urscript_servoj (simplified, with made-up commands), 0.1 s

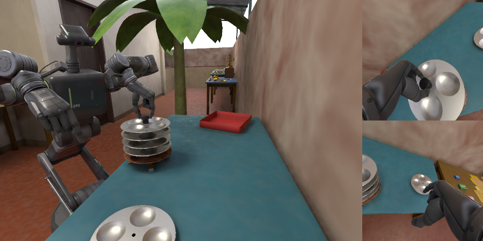R joints 118 61 -92 95 -94 66 -139, 588 -291 219, 0 21 -98, 100 0 0, 56, tips 15 -2 124, 15 95 125, 6 44 74, -10 40 66, -22 39 59. L joints 119 7 -95 78 72 -95 95, 592 -6 204, 0 -1 -100, -90 -45 0, 17, tips 14 -24 124, 15 -67 125, 7 -45 63, -10 -42 57, -22 -41 51. Torso joints 175. Base. Camera 1149 -515 407, -57 77 -30, 81 59 -3
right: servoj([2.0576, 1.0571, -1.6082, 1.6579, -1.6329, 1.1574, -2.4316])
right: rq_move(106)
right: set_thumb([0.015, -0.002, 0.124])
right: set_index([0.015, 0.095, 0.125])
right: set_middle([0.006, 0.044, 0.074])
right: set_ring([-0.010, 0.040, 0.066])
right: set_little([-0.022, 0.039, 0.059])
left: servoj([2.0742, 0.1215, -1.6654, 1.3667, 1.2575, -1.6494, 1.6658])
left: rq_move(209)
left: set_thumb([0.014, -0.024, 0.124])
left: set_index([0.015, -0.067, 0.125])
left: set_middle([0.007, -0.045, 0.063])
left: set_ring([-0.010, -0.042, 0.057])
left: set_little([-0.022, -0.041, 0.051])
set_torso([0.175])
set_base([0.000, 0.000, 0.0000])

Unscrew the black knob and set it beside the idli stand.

right: servoj([2.0484, 1.0554, -1.6125, 1.6565, -1.6359, 1.1491, -2.4307])
right: set_index([0.015, 0.094, 0.125])
right: set_little([-0.021, 0.039, 0.059])
left: servoj([2.0542, -0.0592, -1.6979, 1.0842, 1.3272, -1.8855, 1.9842])
left: rq_move(250)
left: set_thumb([0.017, -0.040, 0.120])
left: set_index([0.017, -0.052, 0.120])
left: set_middle([0.007, -0.044, 0.063])
left: set_little([-0.021, -0.041, 0.052])
set_torso([0.178])
set_base([0.000, 0.000, -0.0002])
